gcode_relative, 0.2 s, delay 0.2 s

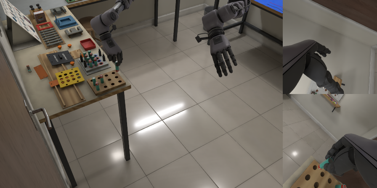R 343 -213 946, 1 0 -100, 52 86 0, 11, tips 15 34 124, 21 59 126, 5 60 125, -12 41 58, -27 38 53. L 481 333 1127, 34 53 -78, -92 2 -39, 96, tips 15 12 123, 26 -105 124, 5 -106 125, -16 -106 122, -40 -102 103. Base. Camera 1366 306 1778, -68 -25 -69, -33 94 -2

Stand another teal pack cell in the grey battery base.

T1 G91 G1 X-27.1 Y-39.1 Z-0.2 A-0.1 B0.4 C-1.0 S0.0
T1 M100 (thumb) -1.0 -2.9 1.0
T1 M100 (index) 0.9 1.6 0.3
T1 M100 (middle) 0.0 1.6 0.2
T1 M100 (little) -0.3 1.0 -0.9
